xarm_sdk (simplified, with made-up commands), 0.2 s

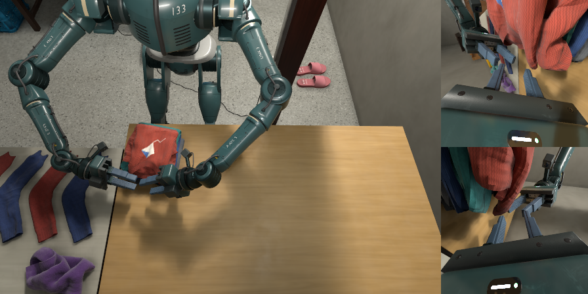R 568 -57 84, 18 96 -20, -27 25 93, 39. L 577 -5 82, 9 -88 -46, 24 47 -85, 41. Base. Camera 799 219 859, -43 -1 -90, -7 100 2
right.set_servo_cartesian([567.8, -57.5, 84.3, 102.2, 17.7, 173.2])
right.set_gripper_position(300)
left.set_servo_cartesian([576.9, -4.6, 82.1, -118.5, 14.9, 177.8])
left.set_gripper_position(318)
base.move(0.0, 0.0, 0.0)

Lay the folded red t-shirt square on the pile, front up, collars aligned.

right.set_servo_cartesian([568.9, -65.5, 84.3, 102.2, 17.7, 173.3])
right.set_gripper_position(346)
left.set_servo_cartesian([579.0, 0.8, 85.1, -118.5, 14.9, 177.8])
left.set_gripper_position(349)
base.move(0.0, 0.2, 0.0)
